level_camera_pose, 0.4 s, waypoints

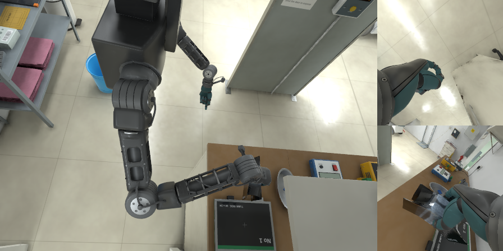R 397 880 189, -1 100 1, 100 1 -1, 36, tips 15 21 125, 21 72 126, 5 71 125, -12 70 122. L 287 1189 679, -1 41 -91, 1 -91 -41, 0, tips 33 -78 94, 29 -110 121, 6 -40 64, -10 -37 59. Base. Camera 1910, 13 90 42, 99 -15 0
R599720297499600501600501499036t500500500i500500500m500500500r500500500 L572797420499541409501409459000t500500500i500500500m500500500r500500500 B500500500

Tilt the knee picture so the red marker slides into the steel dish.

R599720297499600501600501499020t500509498i500495499m499497500 Lt499500500 B501493528
